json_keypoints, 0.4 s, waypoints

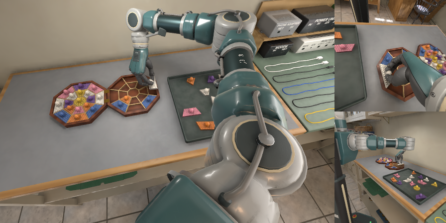R 472 -337 873, -21 -25 -95, -27 94 -19, 8, tips 15 35 124, 24 56 125, 6 59 125, -10 43 56, -22 42 51. Base. Head -46 57. Camera 102 -55 1344, 37 -39 -84, -72 -69 0
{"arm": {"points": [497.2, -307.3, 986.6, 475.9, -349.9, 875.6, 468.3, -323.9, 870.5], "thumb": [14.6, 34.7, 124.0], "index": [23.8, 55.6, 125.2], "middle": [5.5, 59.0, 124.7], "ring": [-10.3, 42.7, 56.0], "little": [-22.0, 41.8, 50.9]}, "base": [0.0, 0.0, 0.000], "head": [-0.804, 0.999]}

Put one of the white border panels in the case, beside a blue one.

{"arm": {"points": [494.8, -306.3, 979.0, 473.4, -346.5, 867.5, 468.2, -327.6, 863.5], "thumb": [14.8, 46.0, 121.1], "index": [22.3, 50.3, 123.3], "middle": [5.5, 53.0, 122.0], "ring": [-10.6, 42.2, 55.8], "little": [-21.3, 41.0, 51.5]}, "head": [-0.803, 0.998]}
